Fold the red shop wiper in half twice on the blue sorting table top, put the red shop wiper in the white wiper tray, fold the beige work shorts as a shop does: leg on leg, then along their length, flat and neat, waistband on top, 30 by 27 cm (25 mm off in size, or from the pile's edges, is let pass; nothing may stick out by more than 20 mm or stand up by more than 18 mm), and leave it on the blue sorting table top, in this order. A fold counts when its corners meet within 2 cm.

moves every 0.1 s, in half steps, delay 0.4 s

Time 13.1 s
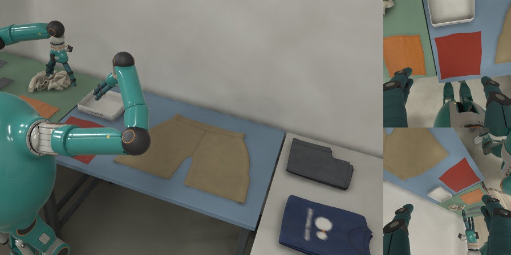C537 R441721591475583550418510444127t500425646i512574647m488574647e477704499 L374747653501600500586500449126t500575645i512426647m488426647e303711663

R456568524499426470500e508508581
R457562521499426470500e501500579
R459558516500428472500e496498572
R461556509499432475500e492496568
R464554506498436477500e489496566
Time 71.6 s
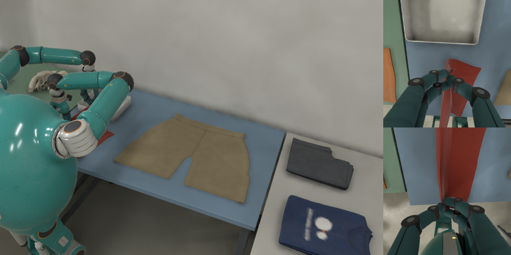C537 R379790615500600500594500466000t500489645i512502645m488500645e450715597 L400789672500600500594500465000t500507645i512495647m488501644e326730663

R496504501 L496504501
hold
hold
hold
hold
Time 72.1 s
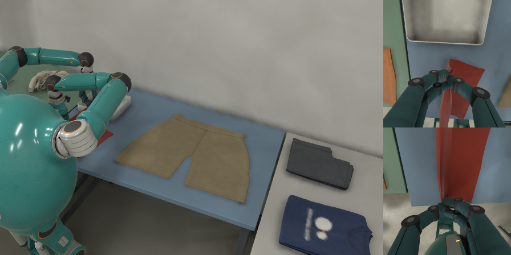C537 R377792616500600500594500466000t500489645i512502645m488499645e448717598 L398791673499600500594501465000t500507645i512495647m488501644e324731663

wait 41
R496504500
R492506501500502500500 L497500499500502500500
R489508504500504500500 L497500499500504500500
R487510505500504500500 L499498498500504500500
R486514503500504500500 L500498496500504500500
R484516504500506500500 L500498494499506498500
R486516503501508502500 L500500494499506498500
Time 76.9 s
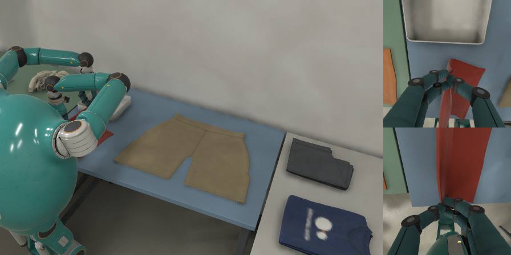C537 R376793616500600500594500465000t500489645i512501645m488499645e446717598 L398791672499600500593501464000t500507645i512495647m488501644e324731663

R488516503501508502500 L502500493500506500500
R492514501500506500500 L506500493500506500500
R497510499500506500500 L510500492500506500500
R502508495500506500500 L513502489500506500500
R507506491500506500500 L518504485500506500500
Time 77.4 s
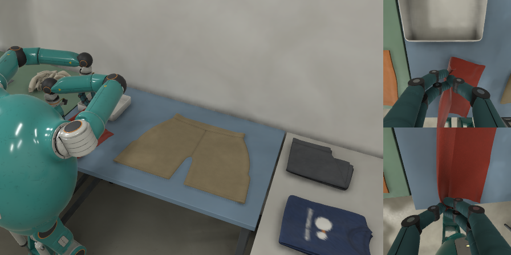C537 R372797617500600500591500459000t500489645i512501645m488499645e442720600 L398791671500600500591500459000t500507645i512495647m488501644e323731663

R509506490500504500500 L521506483500506500500
R511506489500504500500 L524506484500504500500
R513506489500506500500 L523508482500504500500
R513506489500506500500 L521508483500506500500
R511506489 L520508486
